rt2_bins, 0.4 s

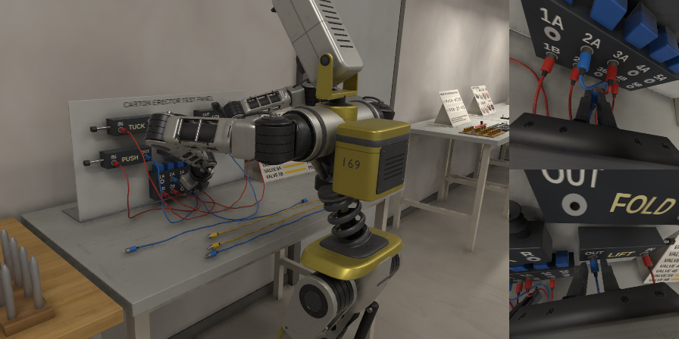R 626 -112 195, 71 -23 -67, 1 -94 34, 24. L 599 32 52, 68 -22 -70, 0 -95 30, 12. Base. Camera -539 887 526, 67 -69 -27, -72 -70 2

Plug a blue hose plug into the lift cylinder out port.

0 128 128 128 128 128 128 200 127 129 127 94 132 126 255 128 128 128
